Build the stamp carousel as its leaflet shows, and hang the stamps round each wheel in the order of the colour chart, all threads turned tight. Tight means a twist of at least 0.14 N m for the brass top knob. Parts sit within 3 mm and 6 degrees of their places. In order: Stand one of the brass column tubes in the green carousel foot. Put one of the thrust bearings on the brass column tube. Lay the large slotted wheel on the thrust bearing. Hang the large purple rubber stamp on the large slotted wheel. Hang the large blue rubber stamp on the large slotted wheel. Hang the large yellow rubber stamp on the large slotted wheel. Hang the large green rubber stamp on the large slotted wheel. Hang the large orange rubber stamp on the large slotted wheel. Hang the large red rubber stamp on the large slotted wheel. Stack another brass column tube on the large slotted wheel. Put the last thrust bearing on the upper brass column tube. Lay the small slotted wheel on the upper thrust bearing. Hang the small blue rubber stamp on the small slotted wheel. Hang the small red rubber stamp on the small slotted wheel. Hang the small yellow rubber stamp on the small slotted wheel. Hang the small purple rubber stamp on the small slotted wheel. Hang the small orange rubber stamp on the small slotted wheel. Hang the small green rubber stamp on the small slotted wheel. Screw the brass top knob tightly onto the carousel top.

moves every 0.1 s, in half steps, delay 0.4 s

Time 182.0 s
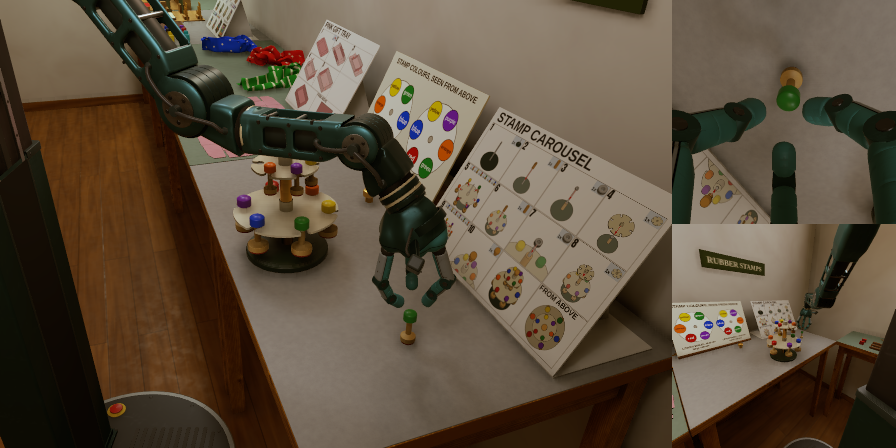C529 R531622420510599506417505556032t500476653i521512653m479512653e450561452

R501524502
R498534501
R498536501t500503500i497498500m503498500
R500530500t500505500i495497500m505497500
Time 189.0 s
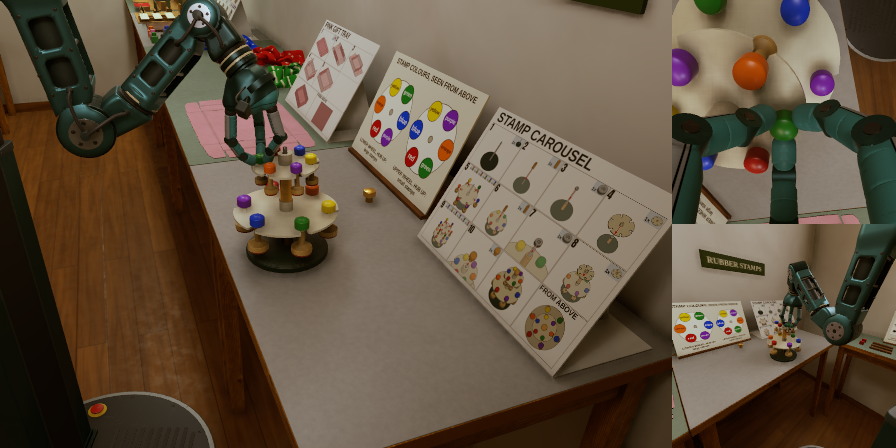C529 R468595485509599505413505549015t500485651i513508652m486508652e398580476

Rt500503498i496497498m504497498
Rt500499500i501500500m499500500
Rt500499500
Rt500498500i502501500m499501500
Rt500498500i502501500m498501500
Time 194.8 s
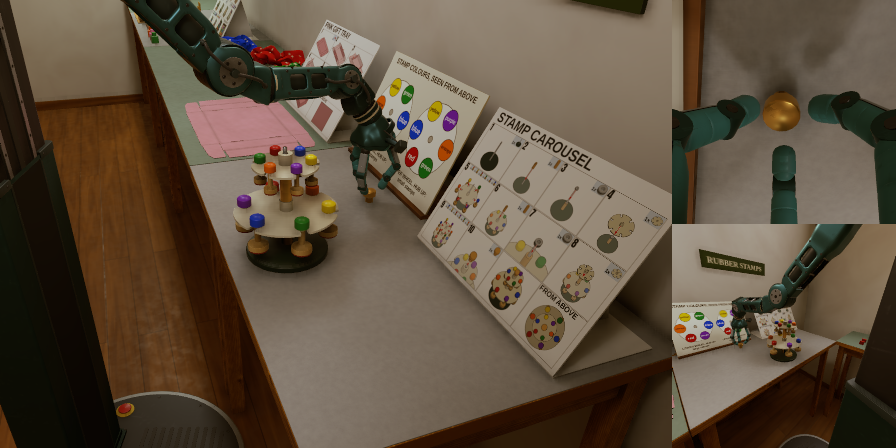C529 R522635540499600500401499490040t500472652i525514653m476514652e451561503

Rm504498500
Rt500503499i496498498m503498499
Rt500507497i491495495m508495496
Rt500511494i486492492m513493493
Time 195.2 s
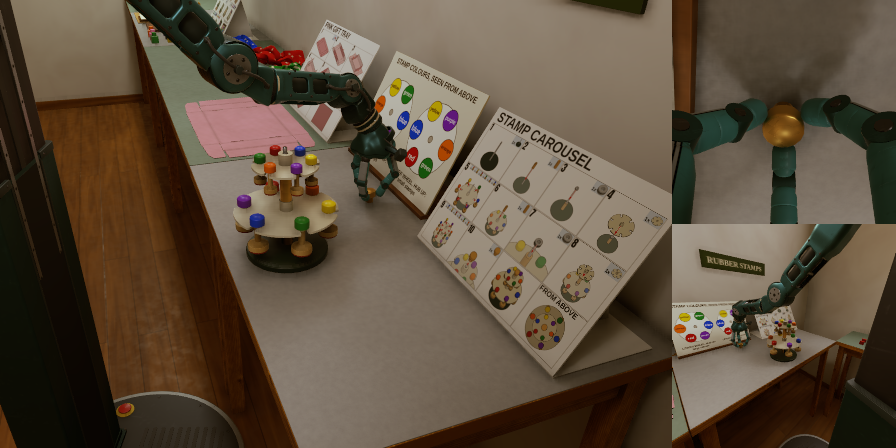C529 R522639540499600500401499490028t500478653i519511653m480512652e453560504

R500498500
R500486500t500510495
R500476500
R500482500
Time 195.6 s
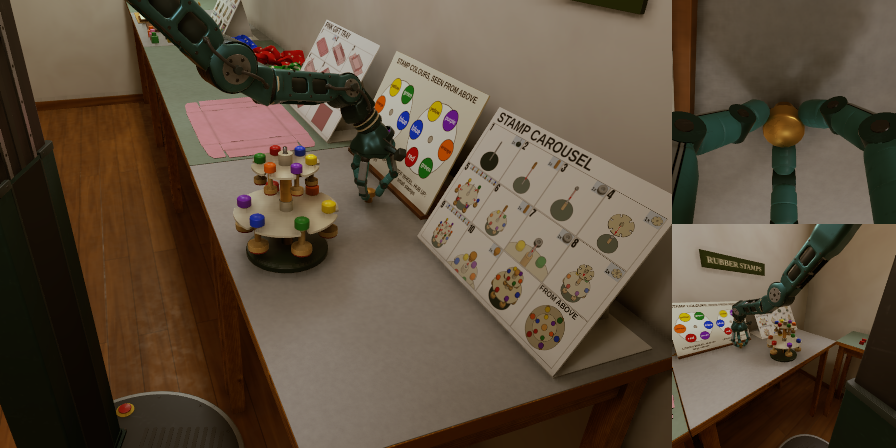C529 R522639540499600500401499490025t500479653i518510652m482511652e452560504

R499494498
hold
hold
R500498500
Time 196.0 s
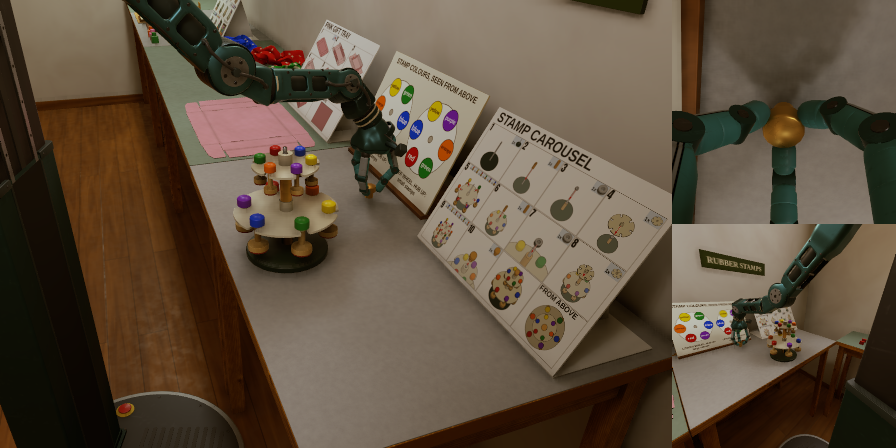C529 R522636540499600500401499490024t500480652i517510652m482510652e452561504

B493500500
B482500500
B468500500
B457500499
B447500499
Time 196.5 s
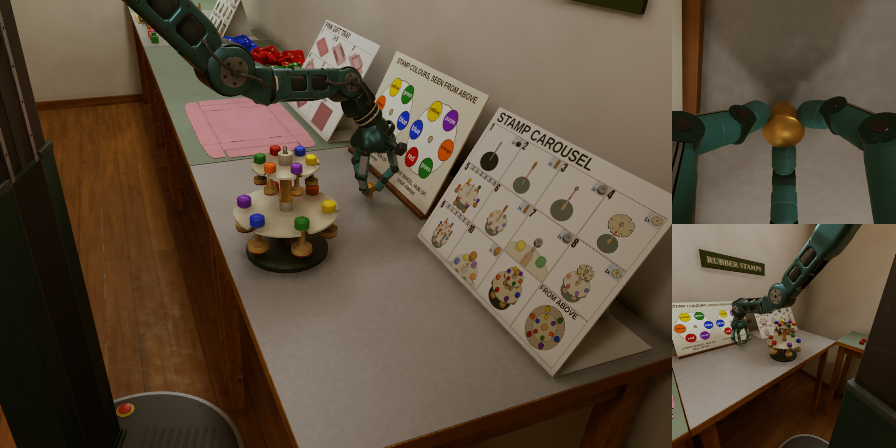C529 R522635540499600500401499490024t500480652i517510652m482510652e451561503

B440500499
B436500499
B436500499
B438500499
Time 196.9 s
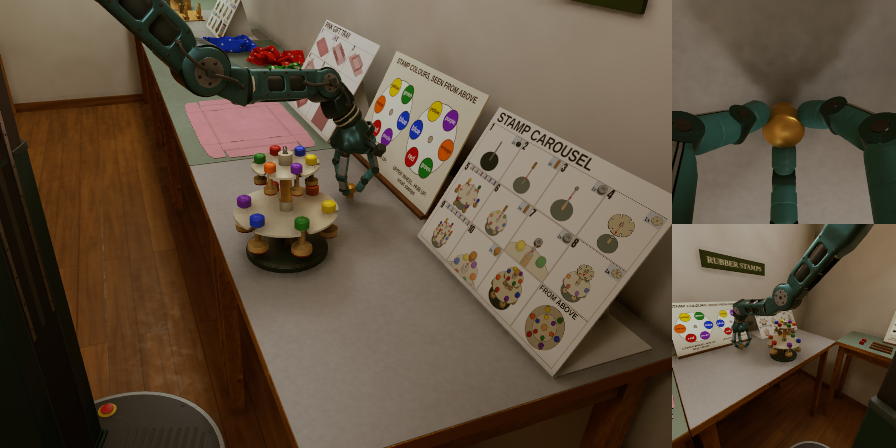C529 R511636539498600500401498490024t500480652i517510652m482510652e439561503

B443500500
B451500500
B461500500
B473500499
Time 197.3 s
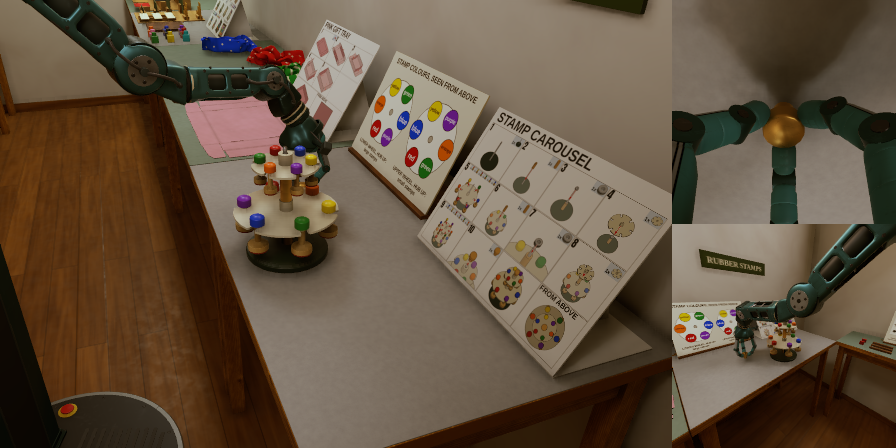C529 R480635538499600500401499490024t500480652i517510652m482510652e413561502

B486500500
hold
hold
hold
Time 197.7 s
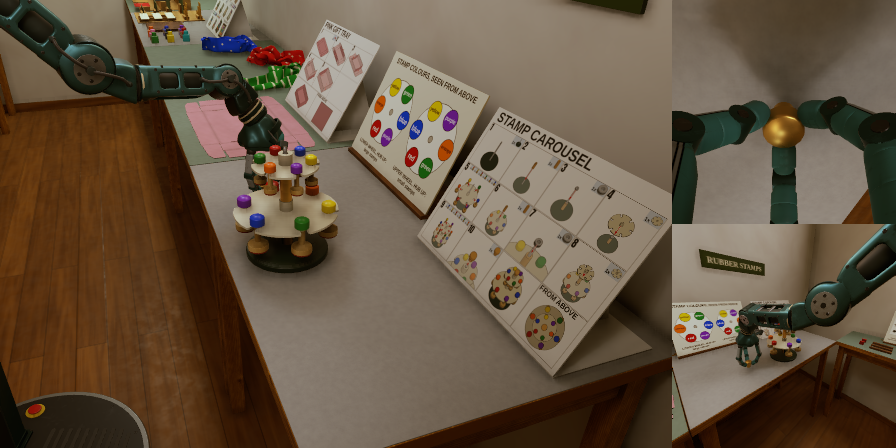C529 R460635537499600500401499490024t500480652i517510652m482510652e391561501

hold
hold
hold
hold
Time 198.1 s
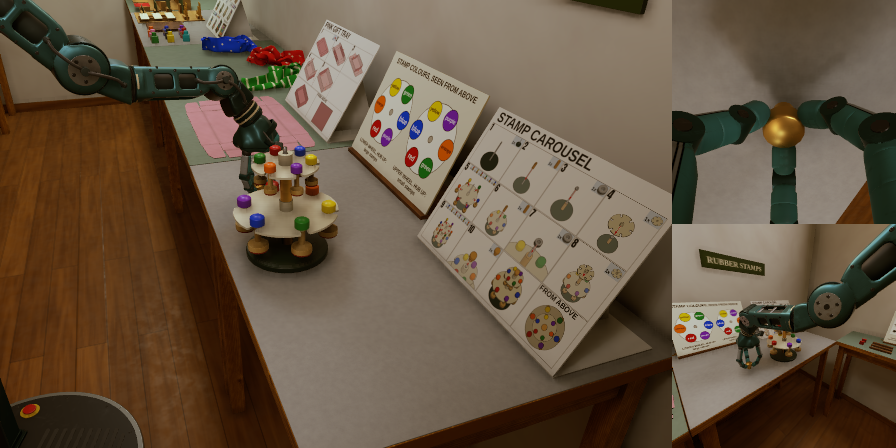C529 R459636537499600500401499490024t500480652i517510652m482510652e388561501

hold
R503498498
R505482488500502500500
R509462476500504500500
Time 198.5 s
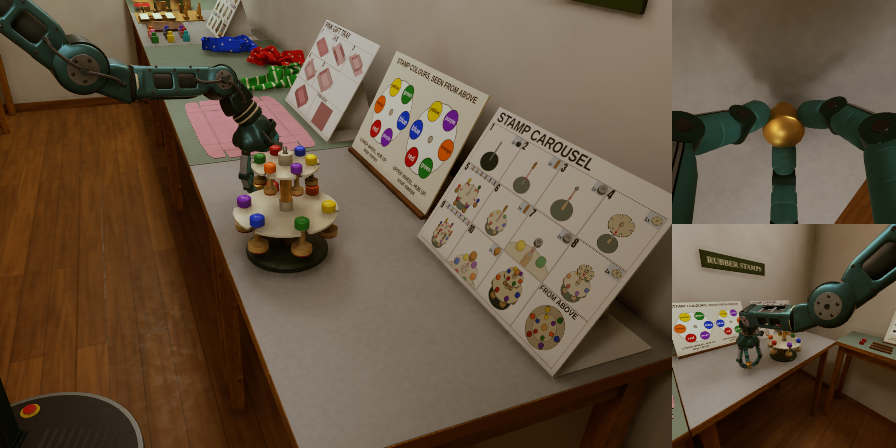C529 R459635537499600500401499490024t500480652i517510652m482510652e388561501

R516440465500506500500
R523428456500508500500
R526420450500508500500i488493494m512492493
R527416447500508500500
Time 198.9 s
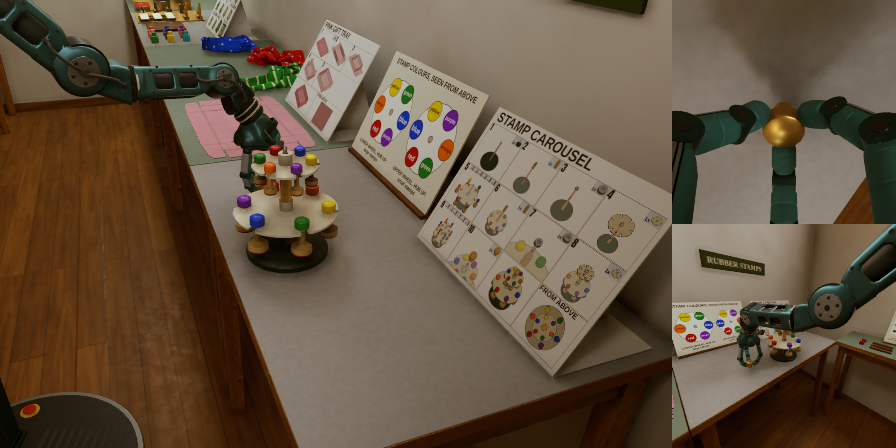C529 R460633536499600500400499491024t500480652i517510652m482510652e388562500

R527416447500508500500
R526416445498508501500
R526418442498508501500
R527420440500508500500
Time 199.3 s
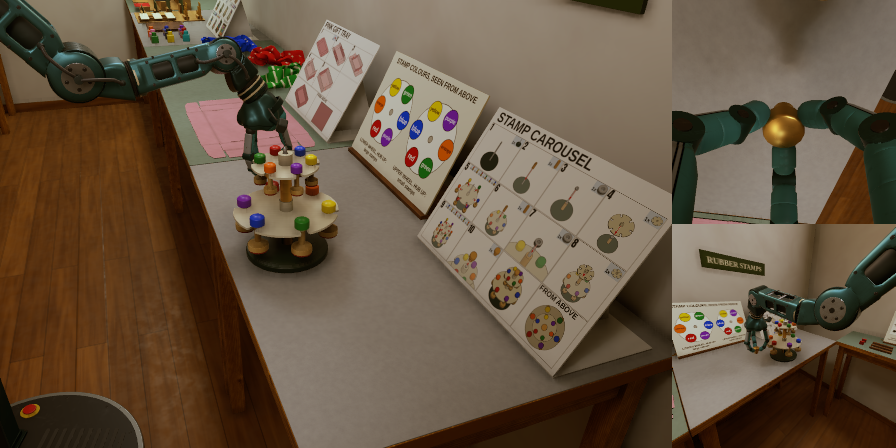C529 R464617526499600501400499496024t500480652i517510652m482510652e388563496

R528422437500508500500
R526426434499508503500
R526434426499508503500
R526444422500506500500
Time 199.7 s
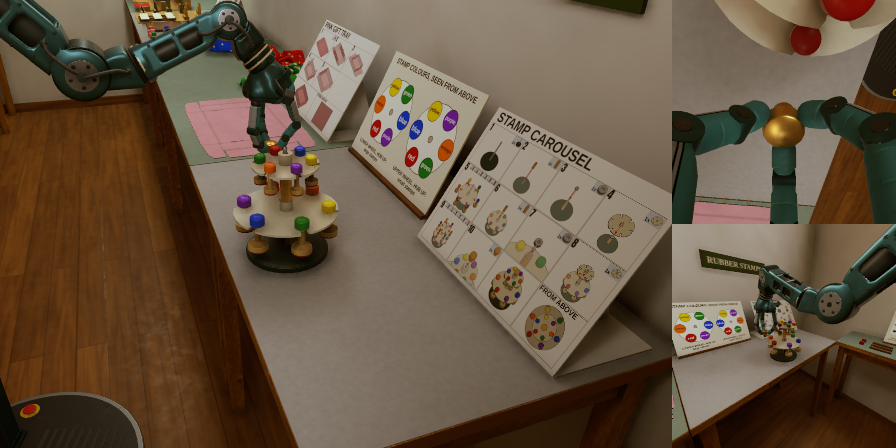C529 R470600514499600500400499502024t500480652i517510652m482510651e393561492

R521456422499506498500
R516466430
R512476446500502500500
R509484464
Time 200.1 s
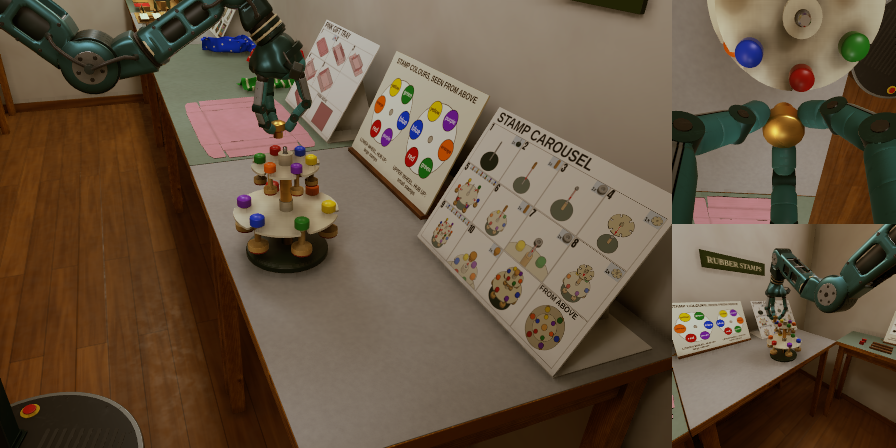C529 R475585499499600501400499508024t500480652i517510652m482510651e400556487

R504492484
R501498495
hold
hold
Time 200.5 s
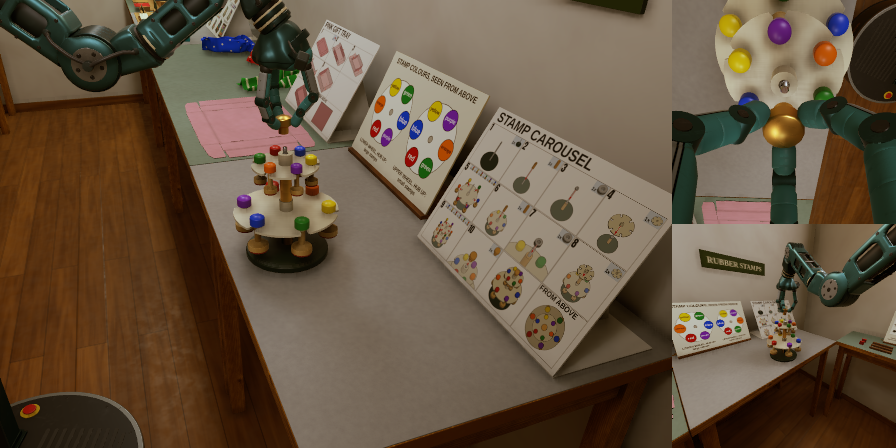C529 R479578486499600501401499511024t500480652i517510652m482510651e404553480

R499510503497502499500
R499520503496506498500
R499522503496504498500
R501518502
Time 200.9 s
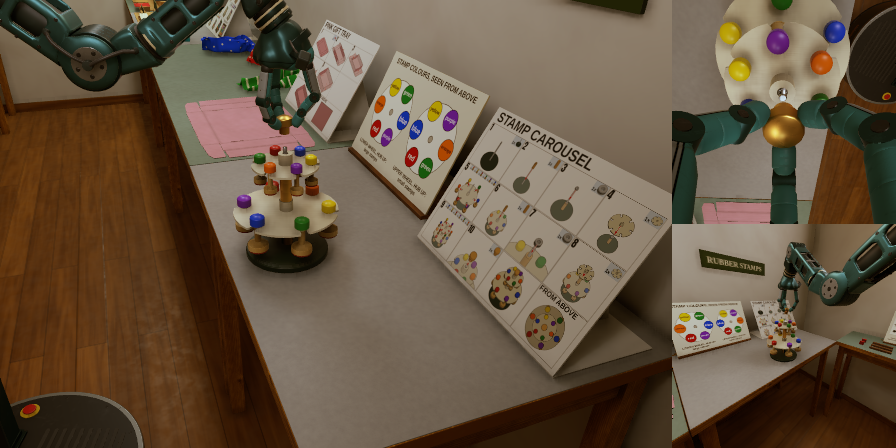C529 R479578484499600501401499511024t500480652i517510652m482510651e405553479

R500514500
R500512500
R500512500
R500512500
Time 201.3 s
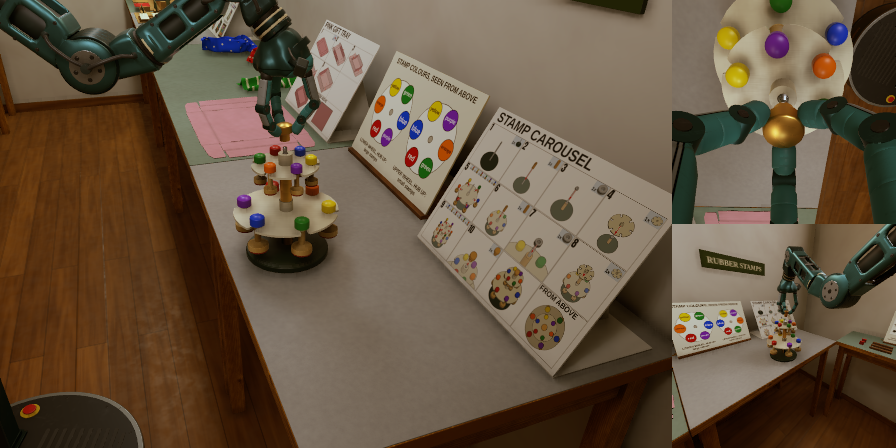C529 R479582485500600498401500513024t500480652i517510652m482510651e404554480

R499510498
R500506500i489492494m511492494
R500504500i489492494m511492494
Ri488492494m511493494
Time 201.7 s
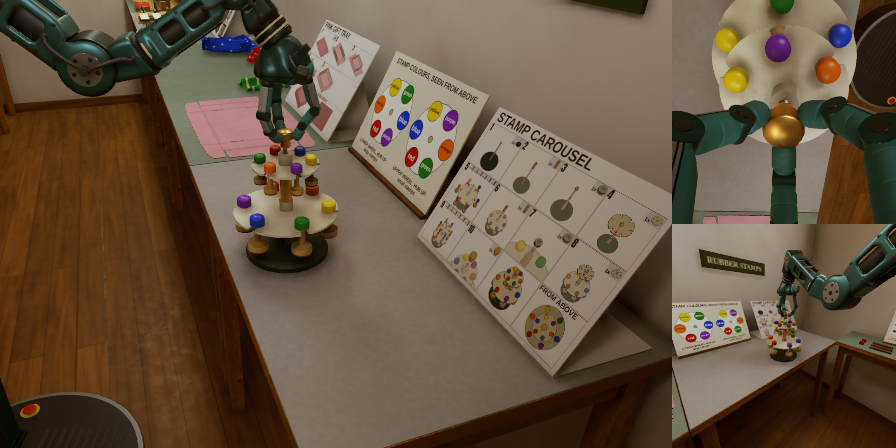C529 R479585485500600498401501513024t500480652i517510652m482510651e403555480

Ri488492494m511493494
Ri488492494m511493494
R500500500500502500500i488492494m511492494
R501500502503508501500i488492494m511493495
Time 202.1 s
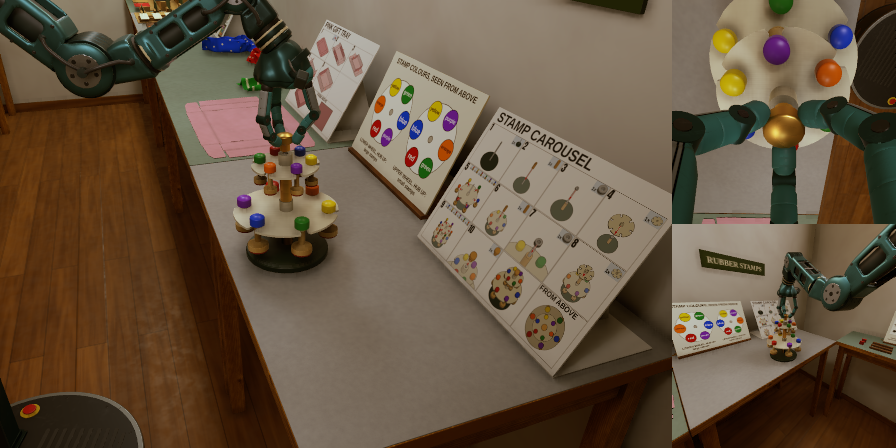C529 R479586485500600498401501513024t500480652i517510652m482510651e402556480

R501500502504520502500i488492494m511493495
R501500502504554502500i488492494m511493495
R501500502501588502500i488492494m511492494
R501500502500606500500i489492494m512492494
R501502502500608500500i488492494m512492494
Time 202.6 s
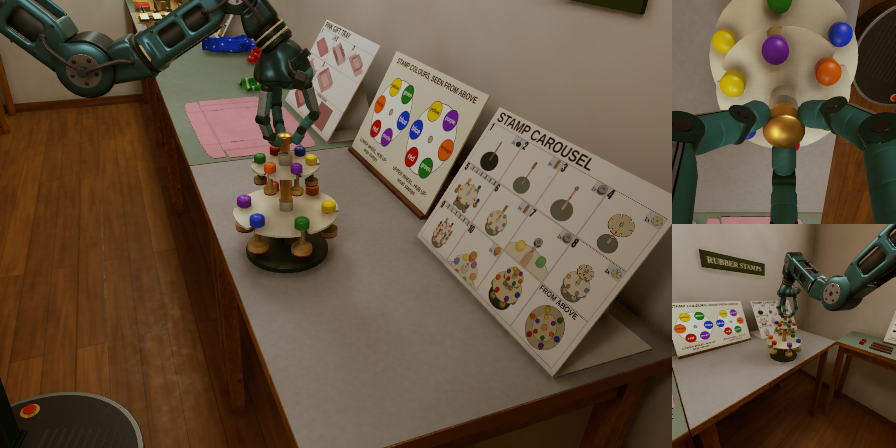C529 R479586485500600499401500517024t500480652i517510652m482510651e402555480

R502502503500608500500i488492494m511492494
R502500503498608501500i488491494m511493494
R502500503498610501500i488491494m511493495
R503502501500602500500t500507497i491493496m508494496
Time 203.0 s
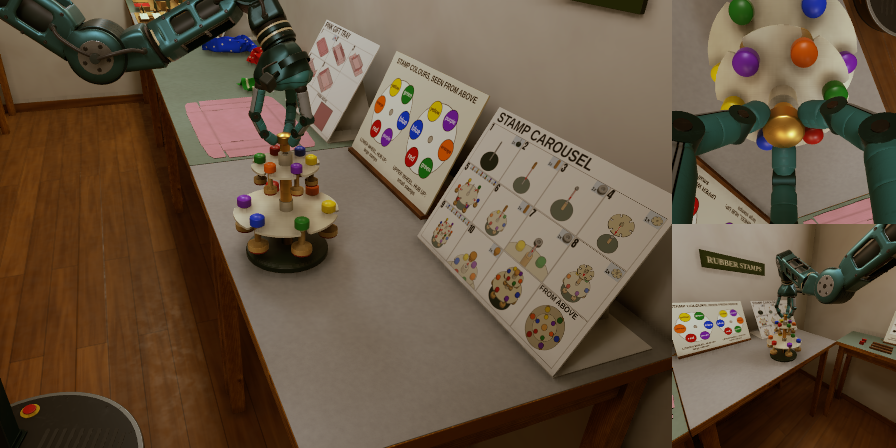C529 R479586485499600501431499572024t500480652i517510652m482510651e406551484

R503500501500562500500t500503499i497498499m503498499
R501500502500514500500t500499500i501500500m499500500
R503500501501456502500t500499500m499501500
R501502502501412502500t500499500i501501500m498501500
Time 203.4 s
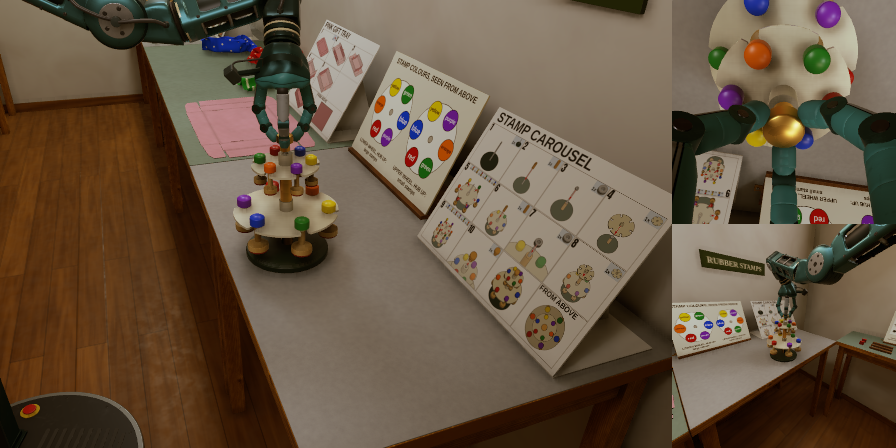C529 R479586485500600501494499600024t500480652i517510652m482510651e414538488

R500502500500392500500
R498500501500388500500t500500499i500500499m499500500
R499500498500388500500
R499500498500388500500
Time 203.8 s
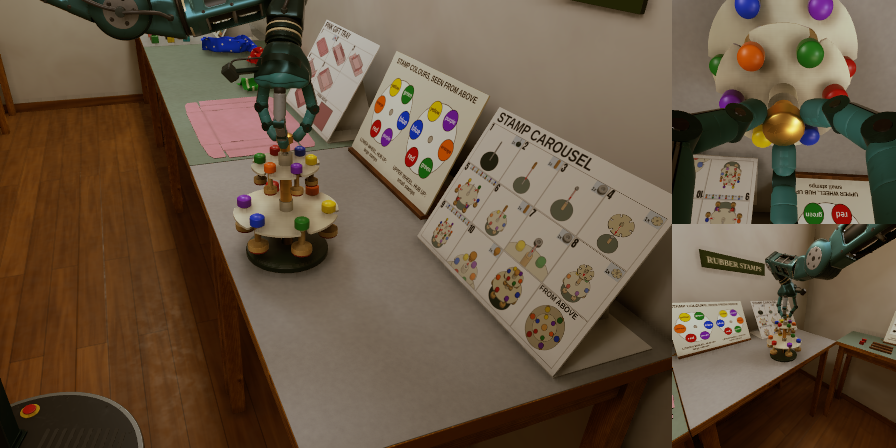C529 R480586485500600501499499600028t500477652i519511653m481511652e416534488

R499500498500388500500
R501500497499396498500t500501501i501501501m501499501
R501500497501436497500t500503501m503498501
R500502500502484499500t500503501
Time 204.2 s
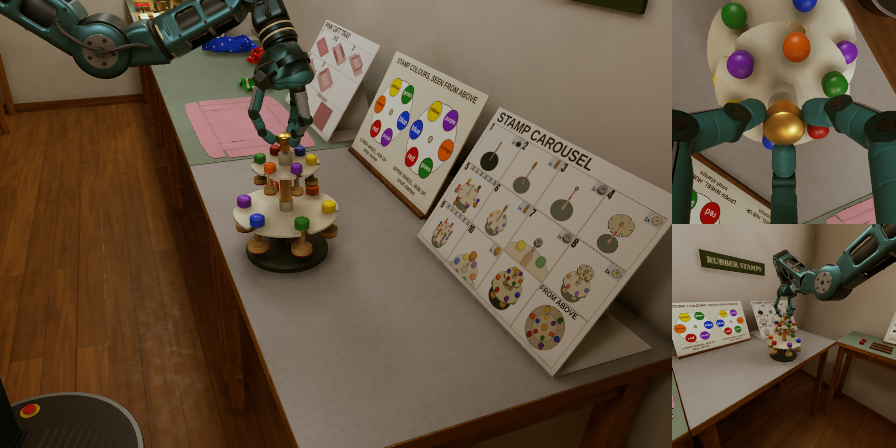C529 R479586485499600501426498567030t500477652i520512652m480512652e407549485

R498502501501544502500t500503499i494497498m504498498
R498502501499588503500t500505497i489494495m509495495
R500502500498608501500t500507496i489494495m509495495
R500500500500612500500t500508496m509495495
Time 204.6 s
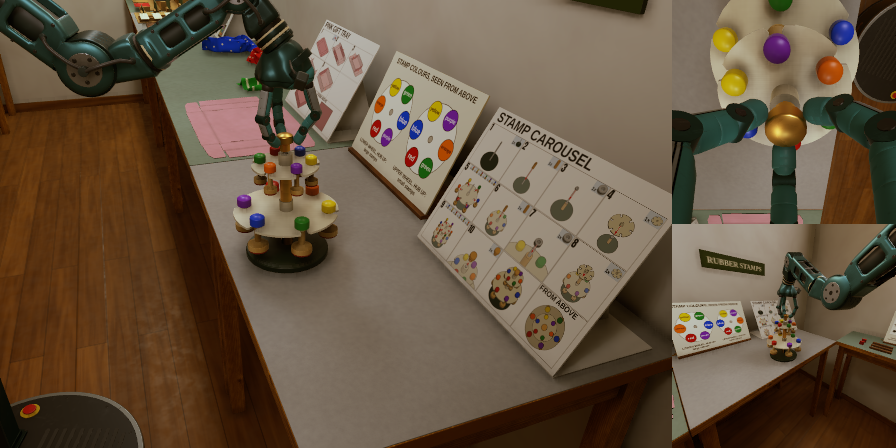C529 R480586485500600501401500514029t500479653i521512653m481511653e403555480

R500500500500612500500t500509496i489493495m510494495
R500500500500612500500m510494495
R500500500498610501500i488493495
R501498502498602501500i489493495
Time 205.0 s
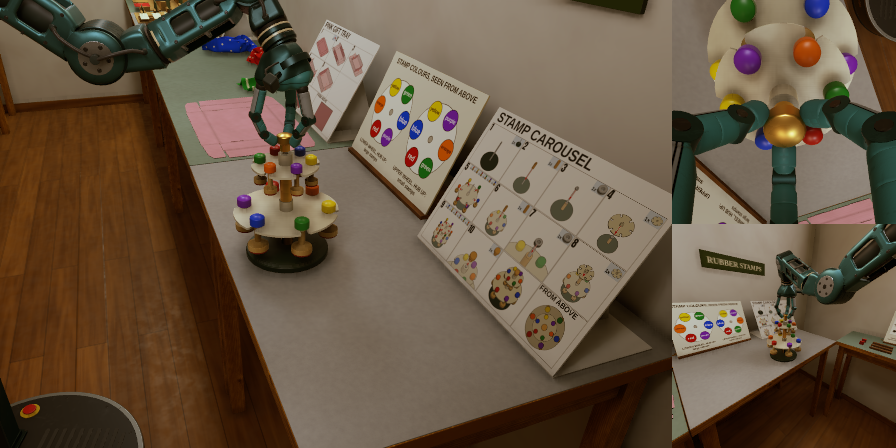C529 R479586485499600501428498570025t500479652i519511652m483510651e405551484

R498498501500566500500t500509496i489493495m510493495
R498498501500526500500
Rt500506498i493495497m505496498
R498498501500500500500i493495497m505495498
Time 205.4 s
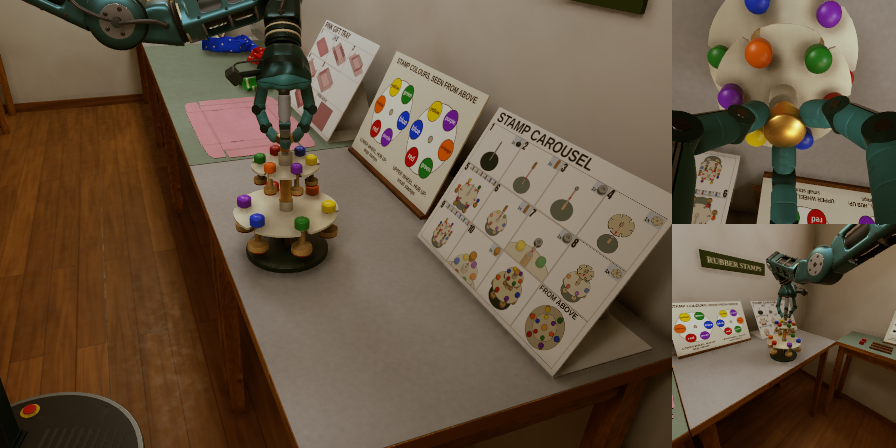C529 R479586485500600502492498600024t500479652i518511652m483510651e414538488

Rt500505498i494496497m504496498
Rt500502499i498498499m502498499
R500500500500492500500t500500499i501500500m500500499
R501500502500458500500t500499500m499500500
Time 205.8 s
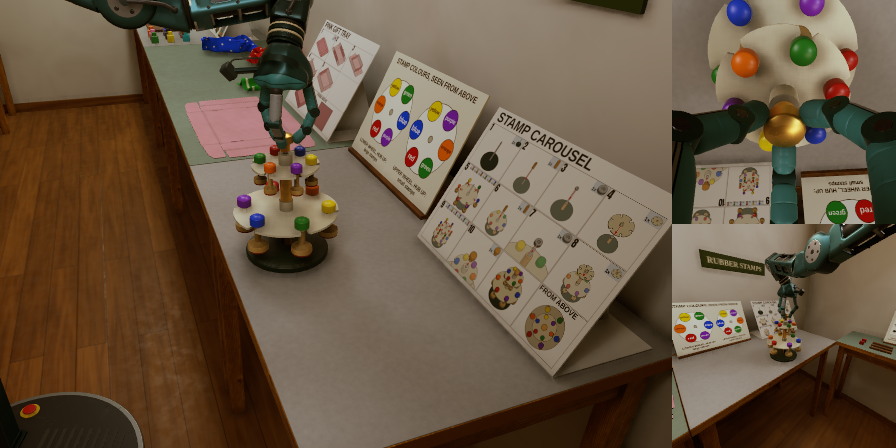C529 R479586485500600501522499598025t500479652i518511652m483510652e419530488

R499500503500420500500t500499500i501501500m499501500
R498500501500396500500
R499500498499390498500
R499500498499388498500
R499500498500388500500
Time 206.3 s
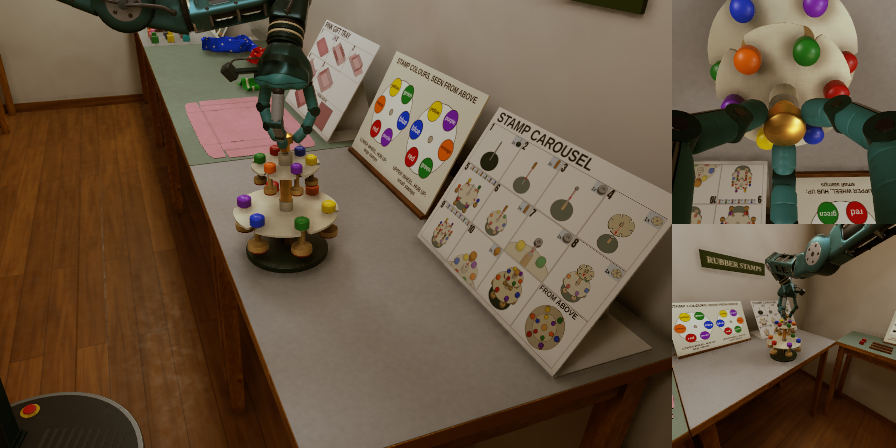C529 R480586485500600501510499600028t500478652i520512652m482510652e417533488

R499500498500388500500
R499500498500392500500i499500500
R502500499500426500500t500504500i496498500m502499500
R502500499502474499500
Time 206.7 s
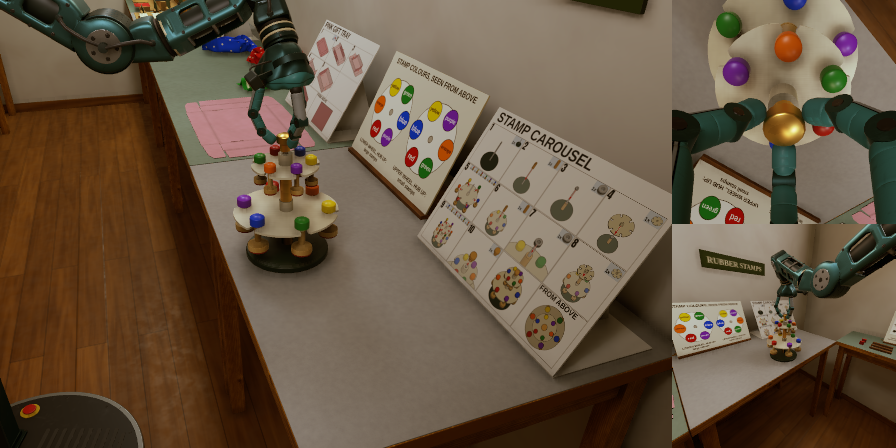C529 R479586485499600501436499577029t500477652i521512652m481511652e407549485

R500500500502532499500t500502500i497498499m503498499
R500502500500582500500t500504498i492496496m508496497
R500502500498606501500t500505497i492495496m509495496
R500502500498612501500t500506496i491495495m510494495
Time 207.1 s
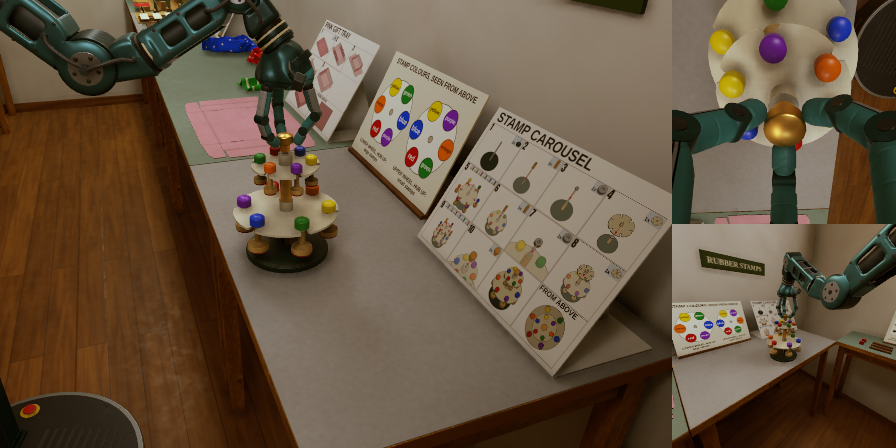C529 R479586485499600500401499516028t500478652i520512652m481511652e403555480

R501500502500614500500t500507497i490494495m511494495
R501500502500612500500t500508496i489494494m512493494
R501500502500610500500m511493494
R501500502500606500500t500507497i490494495m510494495
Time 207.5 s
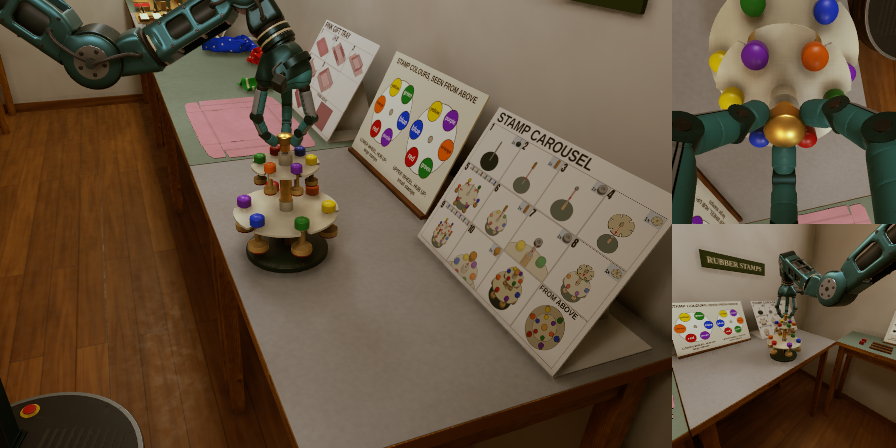C529 R479586485499600501419499558025t500479652i519511652m482510652e405552483

R501498502498576501500t500503499i495497498m504497498
Rt500499500i500500501m499500500
R501498502500474500500t500499500i501501500
R499498503502426499500t500499500m499501500
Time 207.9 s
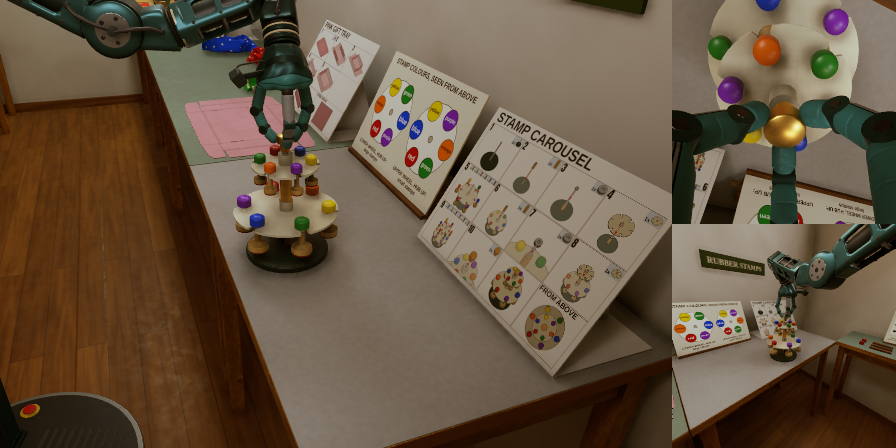C529 R479586485500600502488498599024t500480651i518511651m483510651e414539487

R498500501500398500500
R499500498500390500500
R499502498500388500500
R499502498500388500500
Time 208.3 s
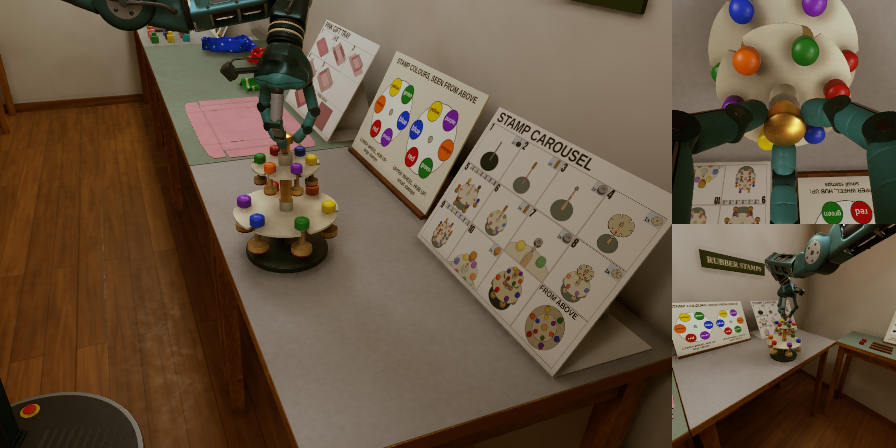C529 R480586485500600501513499599027t500478652i520512652m482510652e417533488

R499500498500388500500
R499500498500390500500t500499501i502501501m499501501
R502500499499420498500t500503501m502499501
R502500499499464498500
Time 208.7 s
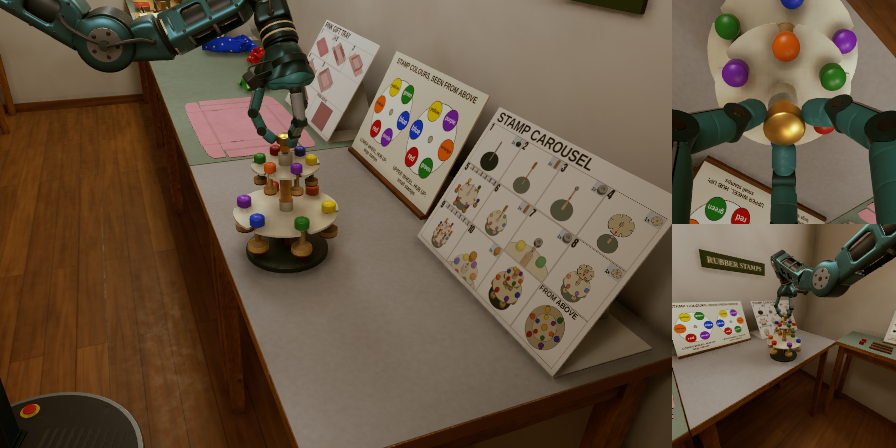C529 R479586485499600501439498579029t500477652i520512652m481511652e408548485

R500500500500520500500t500503499i495497499m504498499
R497502499501574502500t500506497i489494496m509495495
R497502499501604502500m510495495
R500502500500612500500t500507497
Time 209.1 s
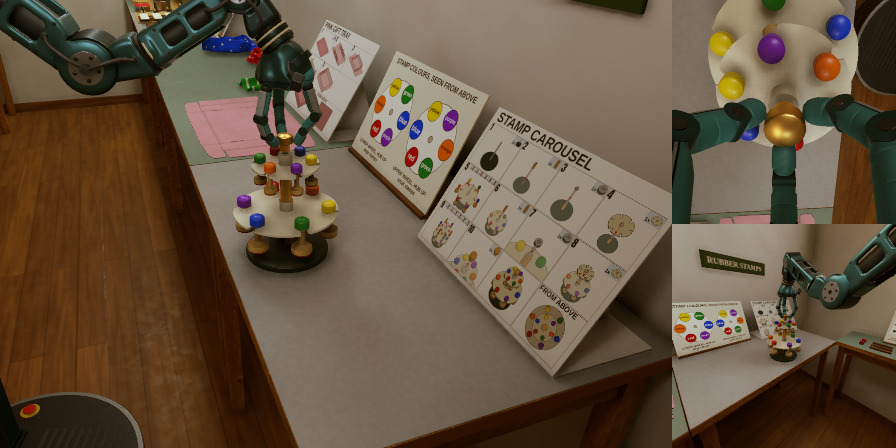C529 R479586485499600500402499518030t500477652i521512652m481511652e403555480

R500500500500612500500t500508496i490494495m510494495
R498500501500612500500t500508496i489493494m511493494
R501500502498612501500t500509496m512493494
R501500502498608501500
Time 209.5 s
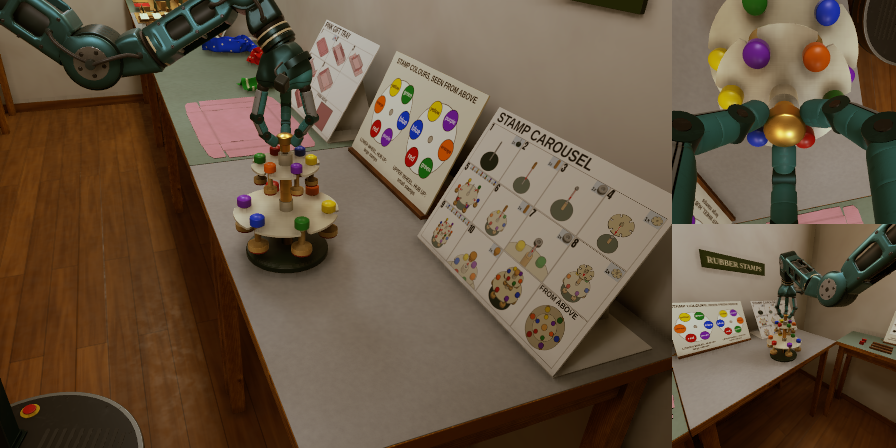C529 R479586485499600501412498547025t500479652i519511652m483510652e405552483

R499500503500584500500m511493494
R498498501500540500500m511493494
R498498501500510500500t500507497i491494496m509494496
Rt500506498i492495497m507494497
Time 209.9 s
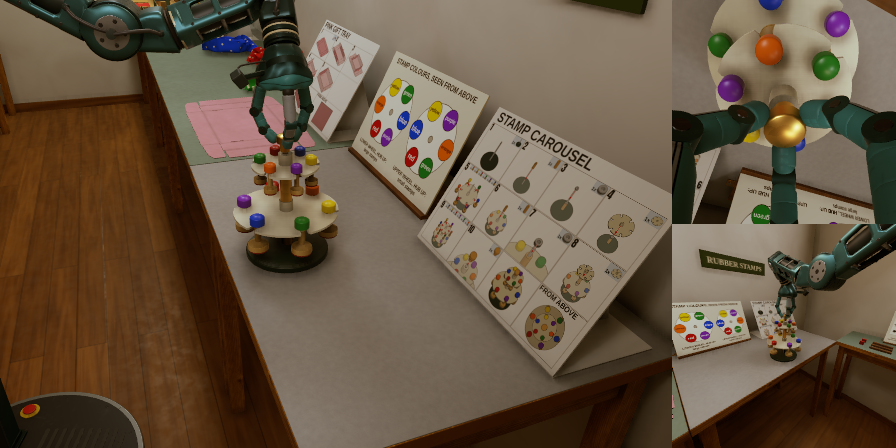C529 R479587485500600502484498599024t500480651i518511651m483510652e413540487

Ri493495497m507495497
Ri492495497m508494496
Rt500503499i496497498m504497498
R501500502500498500500t500500499i499500500m501500500
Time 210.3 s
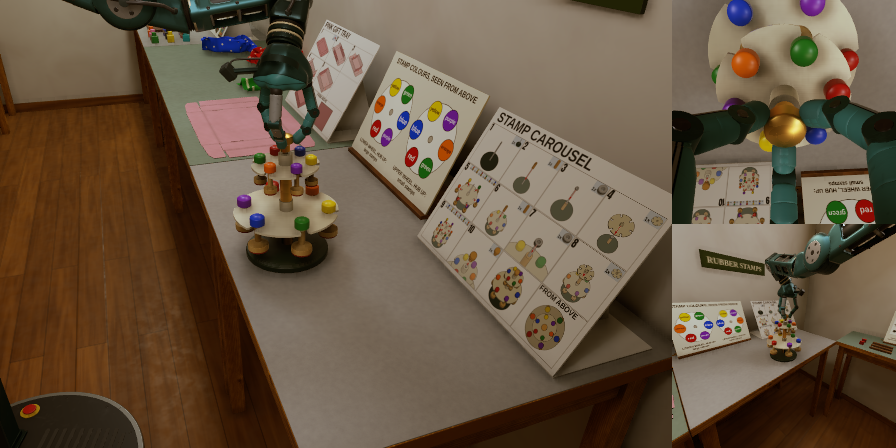C529 R479586485500600501522499598024t500480651i518511651m483510652e418531488

R501500502500474500500t500499500i501500500m499500500
R499500503500434500500t500499500i501501500m498501500
R498500501500404500500t500499500
R500500500500392500500
R500500500500388500500
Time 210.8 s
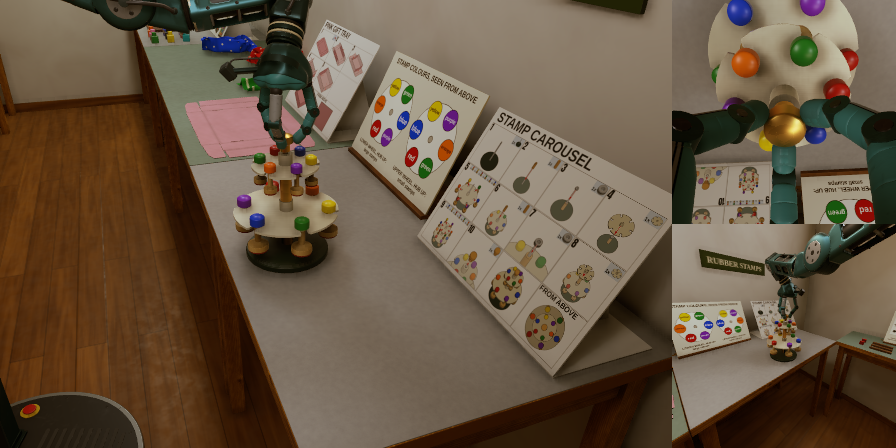C529 R479586485501600501521499598026t500479652i519511652m483510652e418530488

R499500498500386500500
R499500498499388498500
R501500497499388498500
R501500497500410500500t500504500i501500500m503499500
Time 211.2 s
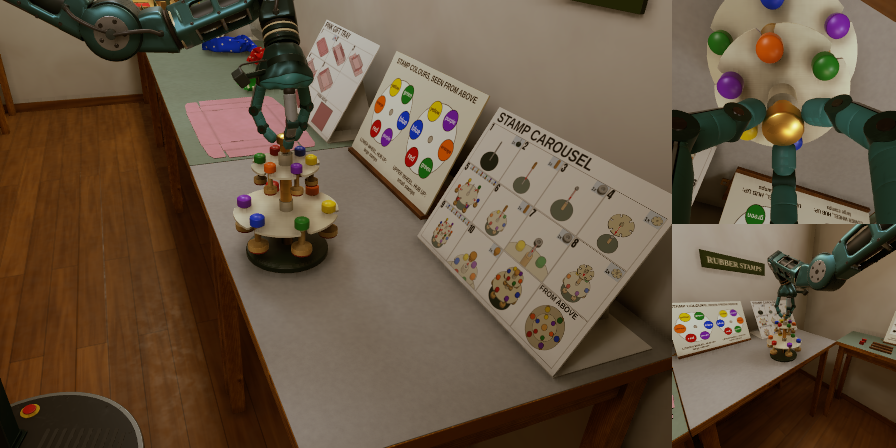C529 R479586485499600501461498592030t500476652i520512652m481511652e410544487

R501500497502456499500
R500502500502510499500t500501500i498499499m502499499
R498502501501564502500t500503499i493496498m506496497
R498502501499598503500t500502498
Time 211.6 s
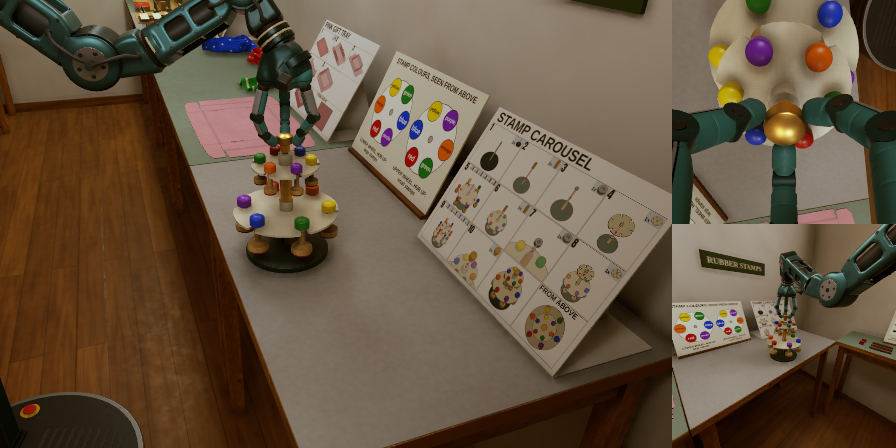C529 R479586485499600500410499543030t500477652i521512652m481511652e403554481

R500500500498612501500t500504498i494496498m506496497
R500500500500612500500t500506497i493496497m507496497
R500500500500612500500t500507497i492495496m508495496
R500500500498612501500t500508497i491494496m509494496
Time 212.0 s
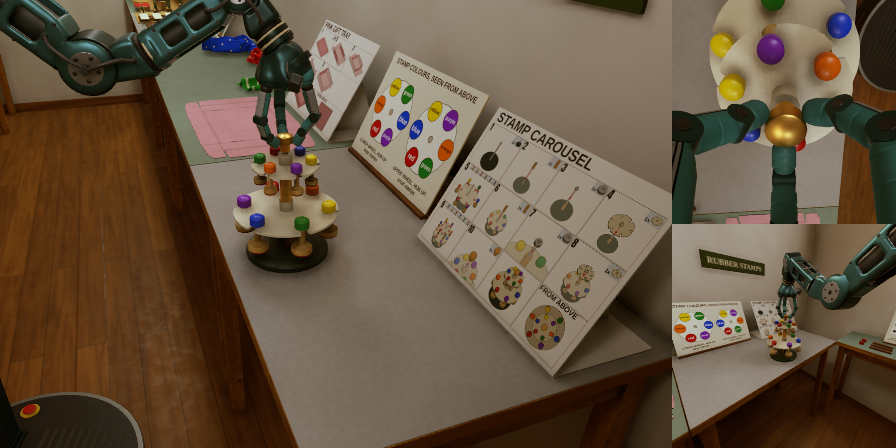C529 R479586485499600501403499525027t500479652i520512652m482511652e403554481

R501500502498610501500t500509496i490494495m511493494
R500498500500590500500t500505498i494496497m506496497
R500498500500548500500t500501500i499499500m501499500
R500498500500498500500t500499500i501500500m499501500
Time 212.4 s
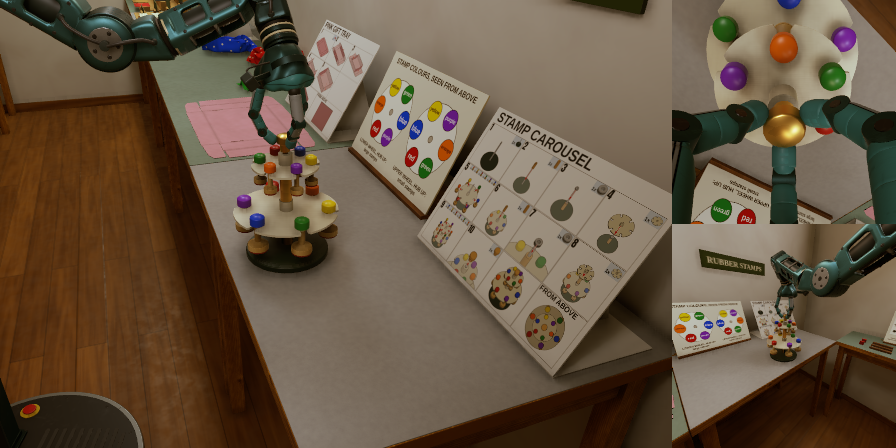C529 R479587485500600502460498592025t500479651i519511652m483510652e410545486

R499498503500444500500t500499500i501501500m499501500
R499500503500406500500
R500500500499392498500
R499500498499388498500
